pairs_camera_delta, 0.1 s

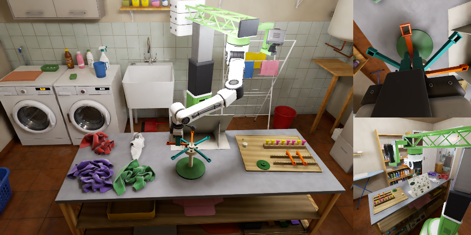R 9 150 1329, 0 83 56, 8 -56 83, 9. Base. Camera 1074, 0 -83 -56

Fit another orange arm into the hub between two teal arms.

position x=+0 y=+4 z=+3 grip=-9
